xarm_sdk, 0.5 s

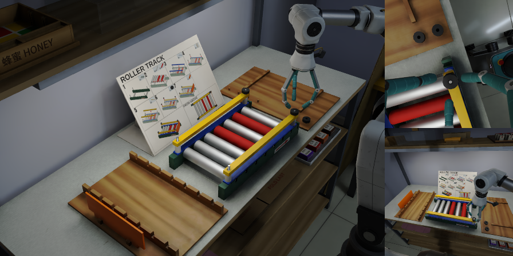R 409 -244 968, 0 0 -100, -64 77 0, 46, tips 0 -29 199, 26 14 199, -25 15 199. Base. Camera -110 939 1815, 51 -61 -61, -77 -64 -1
arm.set_servo_cartesian([409.4, -243.6, 967.9, 180.0, 0.2, -140.1])
arm.set_gripper_position(222)
arm.move_thumb(0.0, -29.3, 199.2)
arm.move_index(25.8, 14.5, 199.2)
arm.move_middle(-24.8, 14.8, 199.3)
base.move(0.0, 0.0, 0.0)

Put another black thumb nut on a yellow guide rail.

arm.set_servo_cartesian([427.7, -284.7, 968.1, 180.3, 0.0, -84.7])
arm.set_gripper_position(223)
arm.move_thumb(0.0, -29.5, 199.1)
arm.move_index(25.8, 14.6, 199.1)
arm.move_middle(-25.0, 14.9, 199.4)
